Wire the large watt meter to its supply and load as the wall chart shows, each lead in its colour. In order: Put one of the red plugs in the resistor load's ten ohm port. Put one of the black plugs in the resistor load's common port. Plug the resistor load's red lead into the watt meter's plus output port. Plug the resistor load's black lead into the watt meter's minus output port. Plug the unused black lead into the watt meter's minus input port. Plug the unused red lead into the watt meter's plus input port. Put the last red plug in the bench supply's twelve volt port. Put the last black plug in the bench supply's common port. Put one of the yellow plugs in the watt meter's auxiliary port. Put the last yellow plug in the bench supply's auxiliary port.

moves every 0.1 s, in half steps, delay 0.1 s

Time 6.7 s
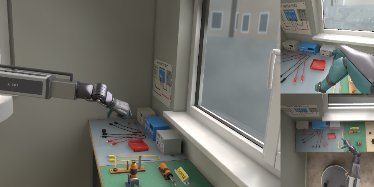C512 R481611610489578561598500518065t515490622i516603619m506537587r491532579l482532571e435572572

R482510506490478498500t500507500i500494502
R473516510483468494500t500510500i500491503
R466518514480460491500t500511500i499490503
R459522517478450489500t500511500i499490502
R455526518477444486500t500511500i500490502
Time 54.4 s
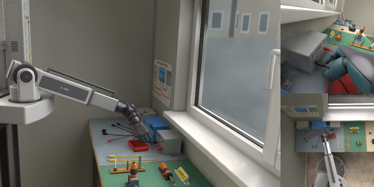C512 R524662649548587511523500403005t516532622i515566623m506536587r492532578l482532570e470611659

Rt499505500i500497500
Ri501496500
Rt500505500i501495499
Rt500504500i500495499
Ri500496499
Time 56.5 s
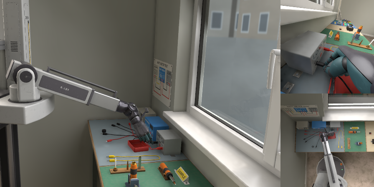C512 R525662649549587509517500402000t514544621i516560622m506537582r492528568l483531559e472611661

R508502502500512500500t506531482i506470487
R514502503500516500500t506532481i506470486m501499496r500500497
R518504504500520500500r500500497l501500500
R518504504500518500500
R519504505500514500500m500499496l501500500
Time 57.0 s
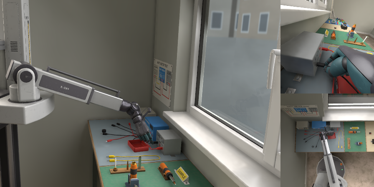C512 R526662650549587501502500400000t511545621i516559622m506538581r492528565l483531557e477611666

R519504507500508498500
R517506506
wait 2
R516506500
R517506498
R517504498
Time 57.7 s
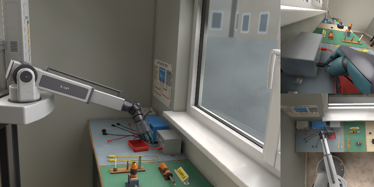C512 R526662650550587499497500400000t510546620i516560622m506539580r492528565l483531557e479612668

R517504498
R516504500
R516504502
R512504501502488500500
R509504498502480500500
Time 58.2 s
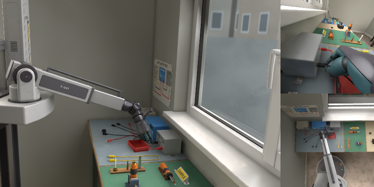C512 R526662650549587499497500400000t510546620i516560622m506539580r492528565l483531557e479611668

R509504498500484498500
hold
hold
Rt509530483i506469487m501499498
Rt507522488i504476491m501499499r499501501l500500502
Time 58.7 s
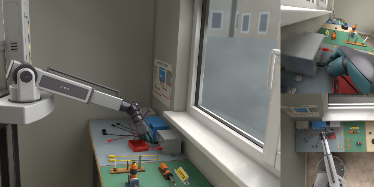C512 R526662650549587503506500400000t511546621i516560622m506539580r492528565l483531557e476611665

Rt505502497i501491498m500498500r499501505l500500505
Rt504486501i500503501m500498503r499502511l499501511
Rt504484501i499506501l500501508
Rt504483502i499507501m500499502r500502506l500501505
Rt502491501m500499504r500501503l500501502
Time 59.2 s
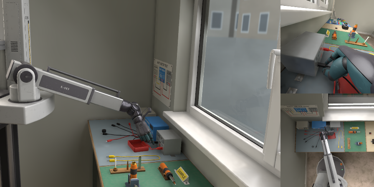C512 R527662650550587504507500400003t515533622i516564623m506537583r491530575l482531566e476611665

Rt500498500i500501500r500501502l500501502
R499500498t500502500i500499500l500501504
Rm500500501
hold
hold
hold
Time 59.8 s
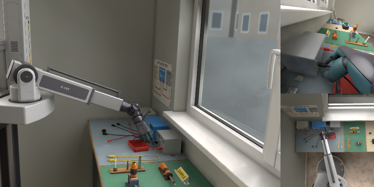C512 R527662650550587504507500400007t516529622i515566623m506536586r491532578l482532570e476611665

R497498495500490500500l500500501
R494496492500482500500
R494494492500480500500
R493496494500482500500
R495498495500490500500
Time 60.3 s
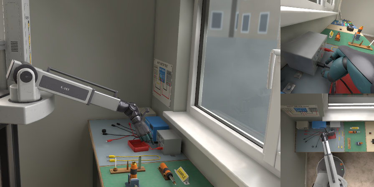C512 R525662649549587511521500402007t516529622i515566623m506536586r491532578l482532570e471610660

R500498498500496500500
R502500499
hold
R500500498
hold
R500496498t500498500i500501500
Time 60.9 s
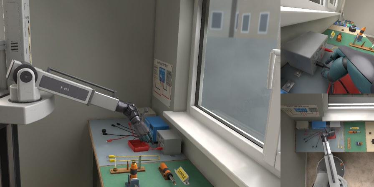C512 R525661649549587511523500403007t516529622i515566623m506536586r491532578l482532570e471610660

R493484496t500497500i500503500
R481470493501496502500
R470460495501482506500
R466460498498466508500
R467470502496452509500t500499500
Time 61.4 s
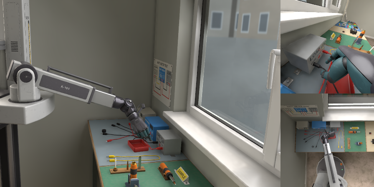C512 R520654649545588516532501405011t515527622i515568623m506537586r491532578l482532570e466604657

R470484505495444513500
R474494506493440513500
R478498507493440513500
R477500509491440512500
R479500509489440510500
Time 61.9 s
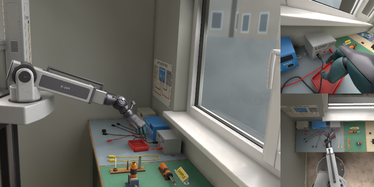C512 R511651651522593528576502435012t515526622i515569623m506537586r491532578l482532570e456597645

R479500509488440507500
R479500509488442505500
R479502509488444505500
R479502509488446505500
R477502511489444504500
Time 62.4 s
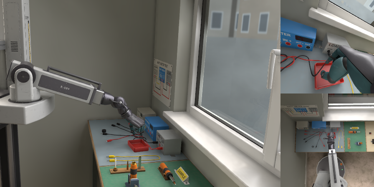C512 R505652654501597523599502484012t515526622i515569623m506537586r491532578l482532570e453595637

R477500511489442502500
R477500511488442499500
R474500512488440499500
R472500512488438497500
R472500512491438496500
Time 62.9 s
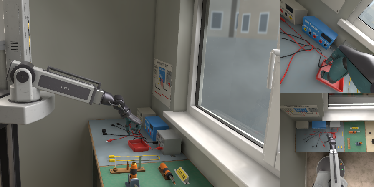C512 R497652658493599510592503538012t515526622i515569623m506537586r491532578l482532570e454594633

R471500512493438496500
R471500512493438496500
R469500511495436495500
R468498513499436498500
R468496513500436500500
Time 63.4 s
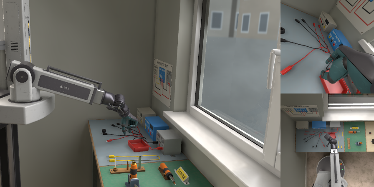C512 R489651662496600499555503583012t515526622i515569623m506537586r491532578l482532570e455593631

R469494511501436502500
R471494512501438504500
R471492512501438506500
R471490512502436511500
R470488513501438513500
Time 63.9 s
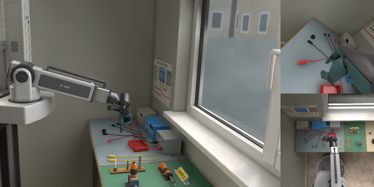C512 R479649666495600498493502600012t515526622i515569623m506537586r491532578l482532570e465592634

R472490512497442514500
R475494510494446515500
R477500509495452513500
R478504507495456511500
R479512503495464511500
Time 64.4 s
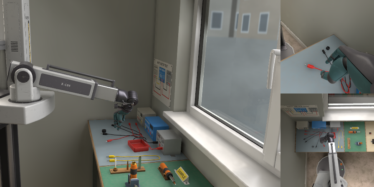C512 R472648669488599492450501586012t515526622i515569623m506537586r491532578l482532570e472592643

R484520500494474509500
R488522497497484505500
R493520496499492504500
R497512497500496502500
R499504498
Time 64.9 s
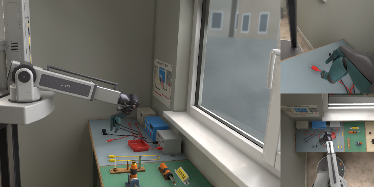C512 R468653669485598486435500576012t515526622i515569623m506537586r491532578l482532570e475597649

hold
hold
R502500499
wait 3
R496512493t500501500
R489528487500502500500
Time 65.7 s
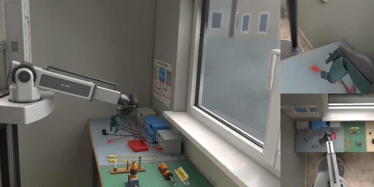C512 R468654669485598486434500575012t515526622i515569623m506537586r491532578l482532570e474598649

R483536484
R481540483500502500500
R486538489
R494534492
R499524496
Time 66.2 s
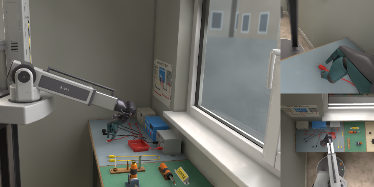C512 R464664666484598486436500576011t515527622i515569623m506537586r491532578l482532570e471605646

R499518496
R500508498
R502502499
Rt499502500i500497500
Rt499505500i500494499
hold
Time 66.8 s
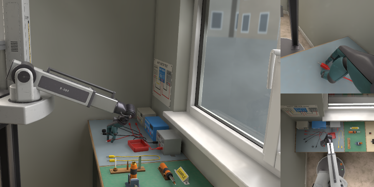C512 R464667666485598486435501576010t516527622i515568623m506537586r491532578l482532570e471609646

Rt499505500
Rt499506499i500501500
Rt500507499
Rt500507499
hold
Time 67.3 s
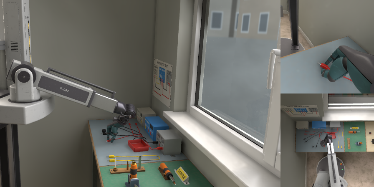C512 R464667666485598486436501576005t515530623i516564622m506537586r491532578l482532570e471609646

Rt500505500
Rt499505500i499506501
hold
Rt499507499
Rt499508499i500501500
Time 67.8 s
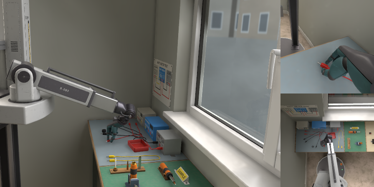C512 R464667666485598486436501576004t516534623i515569623m506537586r491532578l482532570e471609646

hold
Rt499507499
Rt500508499
Rt500507497i501495500
Rt500512495i501490499m500498497r500499496l501500498
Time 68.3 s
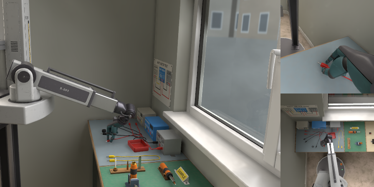C512 R464666665485598486436501576001t515537624i515569623m506537587r491532578l482532570e471608646

Rt501514493i502486497m500498496l501499496
Rm500498496r500499496l502499496
Rt501513495i501490498m500498496r500499496l502499496
Ri501491498m500498496r500499496l501500496
Rm500498496r500499496l501499496
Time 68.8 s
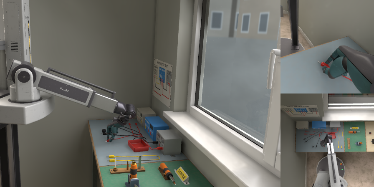C512 R464667666485598486435501576000t516541622i516564622m506535584r492530574l483531565e471609646

Rm501498496r500499496l501499496
Rm501499496r500499496l501500496
Rt500509496i500495499m500499496r500499496
R500500498t500506498i500499500m500499496r500499496l500501499
R500498500500502500500i500498500m500499496r500500497l500500501
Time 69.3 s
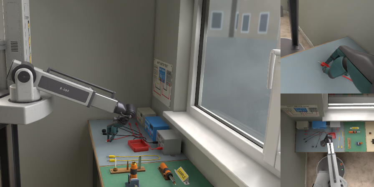C512 R464667666485598486435501576000t516541622i515564622m506535580r492529569l484531559e471609646

R503490505500510500500m500499496r500501498l500500503
R506482510502520500500t500505498i501495499r500501499
R506486516501532502500
R508494520500542500500
R509498525500550500500
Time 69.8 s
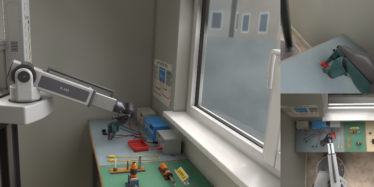C512 R465664669482598489451500587000t516541622i516565622m506534576r492529568l483531560e468606644

R510500529502556500500t500506498m500499500r500500499l500500502
R510500529502556499500t500508497i500494499l500500501
R510500527502552499500t501509497i501493499m500499498r500500497
R509500525502546499500t501510497i501491499m501499496r500500496l501500498
R508502520500540498500t501511496i502490498
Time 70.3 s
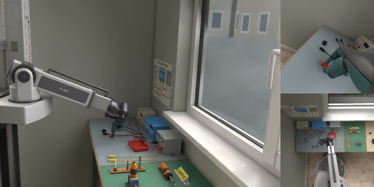C512 R467664677479598499495500600000t516541622i515565622m506533576r492529568l483531560e461606642

R505504515500532500500t501512495i502489498m500499496r499500496l501501498
R503508513502524500500t500511495i501492498
R504512509502518499500t500507497i500496499
R503514503502510500500t500506498i500497500m500500501r499500500l501500502
R504512499503504513500m500500503r500500501l501500504
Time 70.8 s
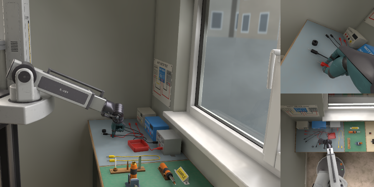C512 R468666682479598506524499597000t516541622i516565623m507532572r492529565l483531557e454608643

R507508497506502528500t500505498r500500502
R507508497509500533500t501506498i501494499
R507508497510500535500t501507498i501493499r500500499
R504510499510500535500t501508497i501492498m500500499r500500497l501500500
R504510499510498535500t502510496i501490498m500500498r500500496l500500498
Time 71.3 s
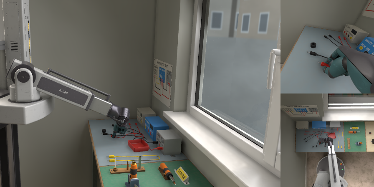C512 R469667681458590512526499597000t515542622i516565623m507532573r492529568l483531560e465613641

R502510499508498535500i501490498
R502510499509500533500t501511496i501489498m500500498
R500508498505500522500r500500498l501500499
hold
hold
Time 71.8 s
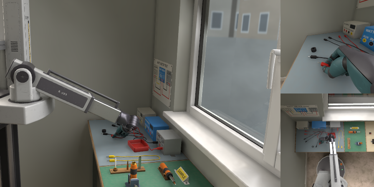C512 R469667682435574518526500597000t517542622i516564622m507533571r492529565l483531557e476621639

R499490498500508500500t501513495i502487497
R499474498498520500500t501516493i502484496
R501464496495534497500t502517492
R505464495493544496500t501512495i501490498m500500499
R509470496490554498500t501510496i501491498
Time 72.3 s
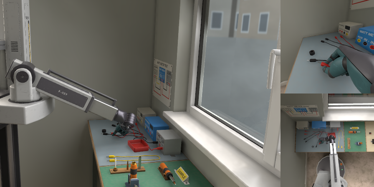C512 R469663682438575525540502592000t516542622i516563622m507533571r493529564l483531557e470616637

R516476500488560497500t501512495i502489497
R526482504488562497500t501514494i502487497
R534490504490564500500t501515493i502485496
R542496506490564500500t502517492i503483495
R546500507490564500500i503483496
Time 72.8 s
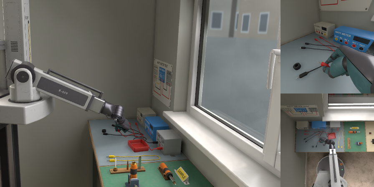C512 R475657683460579546582509556000t516542622i515564622m507533571r493529564l483531557e453606635

R543502508492562500500
R539502507494558499500t502516493
R532502505494548499500
R526500504494542499500
R522500503496538499500
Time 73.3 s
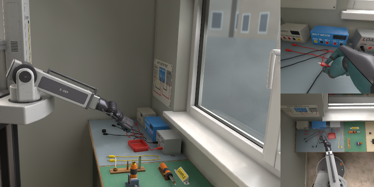C512 R487657685487582555599513504000t516541622i517563622m507533571r493529564l483531557e445604644

R518500502497534497500
R518498500497532497500
R516498500496534499500
R516498500496538499500t502512495i501491498
R518496500497542497500t502514494i501489497
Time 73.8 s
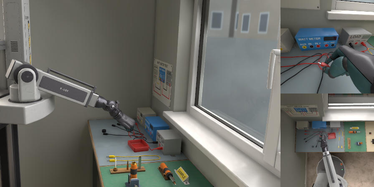C512 R492657686506584553595511471000t516541622i517562622m507533570r493529564l483531557e442603653

R518494500497550497500t502517493i501487497
R520494501495560497500t502518492i501484496
R521494499493564496500
R521494499493564496500t502518492i502483495
R522496501492562498500
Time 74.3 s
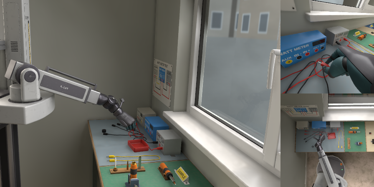C512 R499656685535586537566506425000t516542622i516563622m507533570r493529564l483531557e443603674

R524500502492556500500
R530510503494550501500
R535520506496542501500
R537524507497526503500t502515494i502485497
R537524507498512501500t501509496i501491498
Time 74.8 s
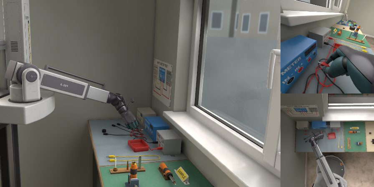C512 R506657686547587514527501404000t516542622i515564622m507533570r493529564l483531557e454606689

R530518503t501507498i501492499
R522510501500502502500t501508497r499500499l501500501
R512504501i501493499m500500501
R504502499
hold
